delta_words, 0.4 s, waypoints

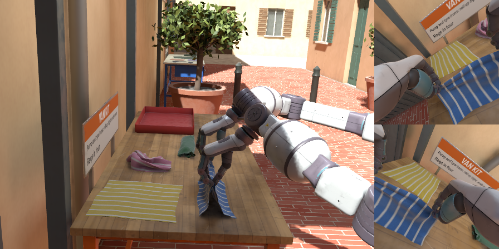R 107 485 1373, -8 100 0, -100 -8 0, 0, tips 22 51 152, 30 69 154, 6 66 153. L 106 485 1140, -8 100 -1, 100 8 -1, 0, tips 22 -52 152, 30 -70 155, 6 -66 153. Base. Camera 1459, 1 26 97, 100 -4 0

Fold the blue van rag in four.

R up 29 tipright 2t501513495i500489496m500498499 L right 1 up 29 away 1 tipright 1 open 1t501487495i500512496m500502499 B500500500
